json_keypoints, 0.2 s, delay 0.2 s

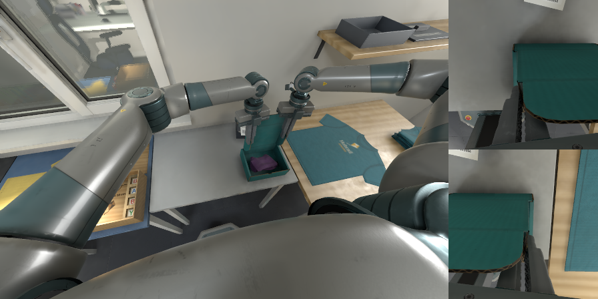R 485 -415 194, -14 4 -99, -21 -98 -1, 6. L 496 -244 195, -14 -2 -99, 8 -100 1, 5. Base. Head -15 56. Camera 124 -23 747, 54 -14 -83, -26 -97 0
{"right": {"points": [501.7, -419.7, 313.1, 488.0, -402.1, 194.5, 482.7, -427.3, 194.1]}, "left": {"points": [513.3, -241.8, 313.4, 497.1, -256.4, 194.8, 495.1, -231.1, 194.6]}, "base": [0.0, 0.0, 0.000], "head": [-0.264, 0.978]}

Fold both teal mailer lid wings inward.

{"right": {"points": [492.5, -420.8, 311.0, 481.4, -403.6, 192.2, 476.7, -426.0, 191.6]}, "left": {"points": [504.4, -238.6, 311.3, 490.9, -253.5, 192.4, 489.1, -231.2, 192.0]}, "base": [0.0, 0.1, 0.000]}
